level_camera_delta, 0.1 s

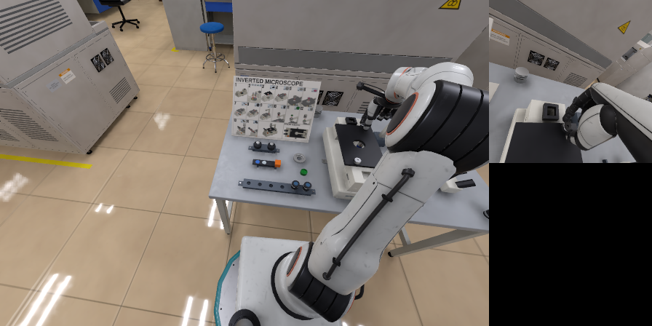R 547 545 628, 0 100 0, 60 0 80, 2, tips 8 50 176, 33 82 178, 9 63 108, -13 57 96, -30 57 86. Base. Camera 1435, 0 80 60, 100 0 0

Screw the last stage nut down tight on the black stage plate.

R500500500500500500498t511502499i492498499m500500499r500500500l500500500 B500500500
